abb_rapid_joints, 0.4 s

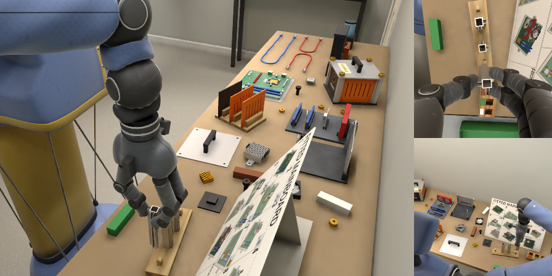R joints 128 62 -124 129 -79 13 156, 573 -377 173, 0 1 -100, 100 -5 0, 13, tips 0 -17 176, 15 18 178, -15 18 177. Torso joints 648. Base. Camera 837 -772 662, -30 76 -57, 93 37 1
MoveAbsJ [127.8,61.9,-123.5,129.3,-79.3,13.3,156.5], vmax, fine, tool0;
g_MoveTo 13.0;
Set_thumb [0.0,-17.2,176.0];
Set_index [15.2,18.4,178.0];
Set_middle [-15.2,18.1,177.3];
Set_torso [647.9];
Set_base [0.0,0.0,0.0];

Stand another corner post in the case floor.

MoveAbsJ [133.3,55.1,-124.0,127.6,-77.6,20.5,154.3], vmax, fine, tool0;
g_MoveTo 0.0;
Set_thumb [0.0,-7.4,172.7];
Set_index [15.2,9.3,175.2];
Set_middle [-15.2,10.5,174.6];
